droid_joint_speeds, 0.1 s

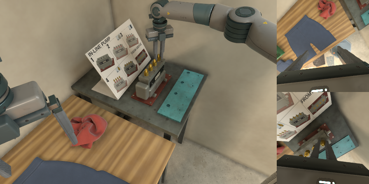R joints 94 9 -102 37 -79 87 -138, 817 -150 171, 0 0 -100, -25 -97 0, 21. L joints -2 122 17 118 125 -87 33, 411 437 394, 0 0 -100, 0 -100 0, 128. Torso joints 744. Base. Camera 150 325 752, 62 -31 -72, -50 -87 -5

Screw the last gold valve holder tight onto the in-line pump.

[0.02, 0.00, -0.05, 0.01, 0.04, -0.02, 2.02, 1.00, 0.00, 0.00, 0.00, 0.00, 0.00, 0.00, 0.00, 0.00, 0.000, 0.000, 0.000, 0.00]
